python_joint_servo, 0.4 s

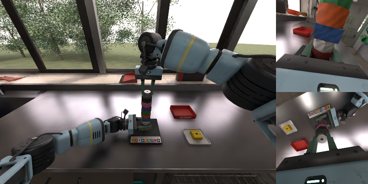R joints 130 9 -89 62 -74 102 -119, 553 -45 289, 0 0 -100, 11 99 0, 31. L joints 85 22 -91 69 4 40 -119, 556 -63 71, 6 -100 0, -100 -6 0, 51. Torso joints 461. Base. Camera 169 0 513, 86 0 -50, 0 -100 0
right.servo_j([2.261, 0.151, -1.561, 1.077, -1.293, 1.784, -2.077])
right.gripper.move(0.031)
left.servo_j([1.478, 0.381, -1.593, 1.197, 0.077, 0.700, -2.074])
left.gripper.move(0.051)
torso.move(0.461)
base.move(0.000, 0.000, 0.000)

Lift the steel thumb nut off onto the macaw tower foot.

right.servo_j([2.324, 0.179, -1.591, 1.063, -1.236, 1.810, -1.758])
right.gripper.move(0.000)
left.servo_j([1.481, 0.379, -1.593, 1.198, 0.076, 0.696, -2.072])
left.gripper.move(0.042)
